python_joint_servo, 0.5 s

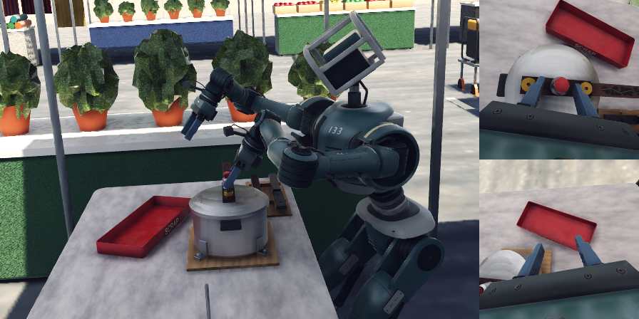R joints 102 65 -69 118 -102 94 53, 476 -287 299, 60 -4 -80, -5 -100 1, 60. L joints 98 19 -80 118 -112 89 76, 418 -33 209, 52 -23 -82, -40 -92 0, 54. Torso joints 261. Base. Camera 887 1583 793, -28 -91 -30, -95 31 -5
right.servo_j([1.780, 1.128, -1.213, 2.059, -1.774, 1.647, 0.928])
right.gripper.move(0.060)
left.servo_j([1.704, 0.327, -1.402, 2.067, -1.951, 1.549, 1.327])
left.gripper.move(0.054)
torso.move(0.261)
base.move(0.000, 0.000, 0.000)

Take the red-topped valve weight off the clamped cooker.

left.servo_j([1.695, 0.323, -1.412, 2.057, -1.966, 1.538, 1.322])
left.gripper.move(0.014)
